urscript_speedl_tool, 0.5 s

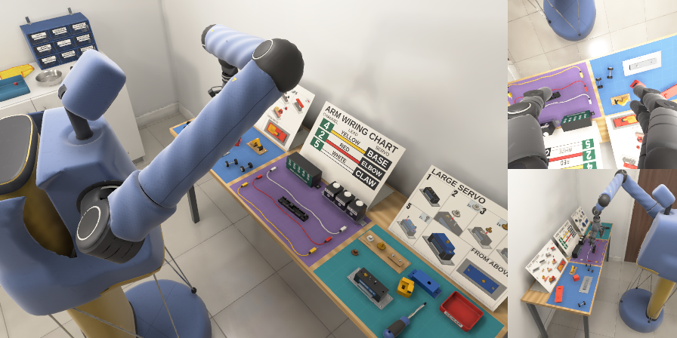R -87 832 1151, 0 100 0, -31 0 95, 143, tips 0 -84 177, 15 82 179, -15 82 179. Base. Camera 1154, 0 69 72, 100 0 0

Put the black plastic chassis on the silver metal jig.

speedl(in_tool([-0.088, -0.123, 0.130, 0.00, 0.01, 0.56]), a=5)
rq_move(72)
set_thumb([0.000, 0.020, 0.000])
set_index([0.000, -0.036, -0.001])
set_middle([0.000, -0.036, -0.001])
set_base([0.000, 0.000, 0.000])
